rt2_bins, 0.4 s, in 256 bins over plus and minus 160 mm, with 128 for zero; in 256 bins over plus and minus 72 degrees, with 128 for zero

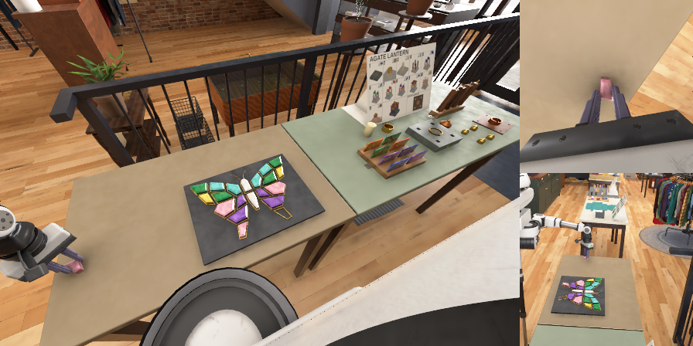R 581 364 23, 0 0 -100, -63 77 0, 22. Base. Camera 241 -31 573, 59 -26 -76, -40 -92 0

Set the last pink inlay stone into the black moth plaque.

0 127 124 145 128 128 128 230 128 128 128
